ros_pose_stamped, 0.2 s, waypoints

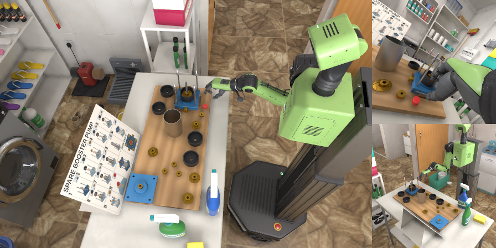R 452 -209 134, 44 0 -90, 89 -13 44, 26, tips 14 22 127, 23 75 129, 6 51 116, -10 40 66. Base. Camera 292 616 1169, 19 -51 -84, -96 -26 -7
pose: {position: {x: 0.4525, y: -0.2094, z: 0.1335}, orientation: {x: 0.732, y: 0.643, z: 0.168, w: 0.149}}
gripper: {position: 0.0256}
thumb: {thumb_x: 0.0144, thumb_y: 0.0223, thumb_z: 0.1265}
index: {index_x: 0.0228, index_y: 0.0746, index_z: 0.1285}
middle: {middle_x: 0.0055, middle_y: 0.0511, middle_z: 0.1161}
ring: {ring_x: -0.0100, ring_y: 0.0400, ring_z: 0.0659}
base: {forward: 0.0000, left: 0.0000, turn_left: 0.000}

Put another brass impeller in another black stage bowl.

pose: {position: {x: 0.4525, y: -0.2093, z: 0.1336}, orientation: {x: 0.732, y: 0.643, z: 0.168, w: 0.149}}
gripper: {position: 0.0669}
thumb: {thumb_x: 0.0154, thumb_y: -0.0108, thumb_z: 0.1234}
index: {index_x: 0.0172, index_y: 0.1050, index_z: 0.1242}
middle: {middle_x: 0.0060, middle_y: 0.0431, middle_z: 0.0765}
ring: {ring_x: -0.0100, ring_y: 0.0400, ring_z: 0.0660}
base: {forward: 0.0000, left: 0.0000, turn_left: -0.001}
